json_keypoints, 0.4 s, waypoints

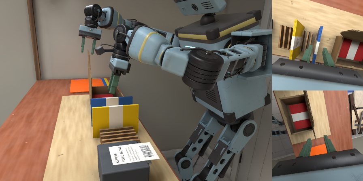R 650 -204 266, 19 24 -95, 98 1 19, 41. L 575 154 160, 26 1 -97, 1 -100 0, 34. Base. Camera 680 895 385, -25 -92 -29, -97 26 3
{"right": {"points": [627.7, -232.4, 380.0, 620.4, -203.8, 259.8, 679.7, -203.3, 271.5]}, "left": {"points": [543.9, 152.9, 276.0, 575.1, 126.3, 159.9, 574.6, 180.8, 160.1]}, "base": [0.0, 0.0, 0.000]}

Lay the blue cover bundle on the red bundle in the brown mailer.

{"right": {"points": [627.9, -232.4, 379.7, 620.5, -203.8, 259.6, 679.9, -203.4, 271.3]}, "left": {"points": [543.6, 152.7, 231.0, 574.4, 125.7, 115.0, 574.4, 180.2, 115.1]}, "base": [0.0, 0.2, 0.000]}
